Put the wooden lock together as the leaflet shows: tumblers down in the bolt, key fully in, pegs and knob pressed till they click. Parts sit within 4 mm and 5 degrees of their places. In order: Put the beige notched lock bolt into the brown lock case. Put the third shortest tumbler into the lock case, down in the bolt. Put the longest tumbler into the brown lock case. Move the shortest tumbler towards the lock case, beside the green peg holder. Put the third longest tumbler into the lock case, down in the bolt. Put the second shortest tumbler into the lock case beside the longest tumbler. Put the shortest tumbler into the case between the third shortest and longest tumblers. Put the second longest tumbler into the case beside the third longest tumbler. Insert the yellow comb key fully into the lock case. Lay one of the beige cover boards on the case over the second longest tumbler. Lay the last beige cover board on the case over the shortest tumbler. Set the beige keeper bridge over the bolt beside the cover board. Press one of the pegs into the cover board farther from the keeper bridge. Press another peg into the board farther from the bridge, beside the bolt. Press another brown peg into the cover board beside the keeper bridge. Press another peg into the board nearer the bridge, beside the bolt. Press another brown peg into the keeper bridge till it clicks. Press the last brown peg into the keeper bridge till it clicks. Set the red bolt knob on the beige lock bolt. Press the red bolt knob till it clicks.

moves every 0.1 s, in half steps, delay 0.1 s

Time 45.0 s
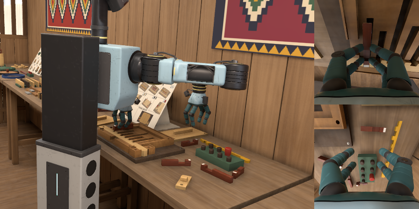C513 R549594597500600500580500560054t519465631i519535631m481534631r481465631e567532523 L463611621492599510560513421009t519513629i519488630m481487630r481512630e403545656

L498510498494500494500
L496514502492500493500
L496514504
L496514502
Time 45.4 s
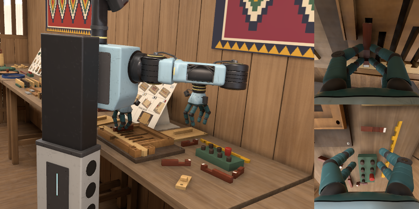C513 R549594597500600500580500560054t519465631i519535631m481534631r481465631e567532523 L463613621494599509561510421009t519513629i519488630m481487630r481512630e402546656

L498508498496500498500
L500506494496500496500
L498506496492500493500
L494508500491500491500
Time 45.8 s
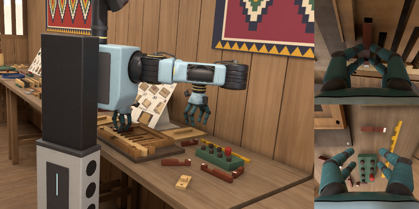C513 R549594597500600500580500560054t519465631i519535631m481534631r481465631e567532523 L463615621496600506561508421009t519513629i519488630m481487630r481512630e400547656

L490510499
L490508497494500496500
hold
Lt500477488i500538471
